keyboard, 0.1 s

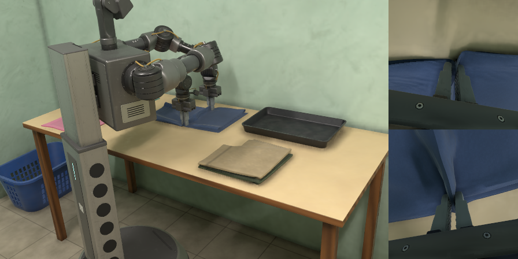R -92 780 1907, 0 100 0, 82 0 -57, 8. L 42 781 2099, 1 100 1, 82 0 -57, 8. Base. Camera 797, -2 39 92, 100 6 0

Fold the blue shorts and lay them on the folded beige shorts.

R> r9 x4 L> r9 s1 x5
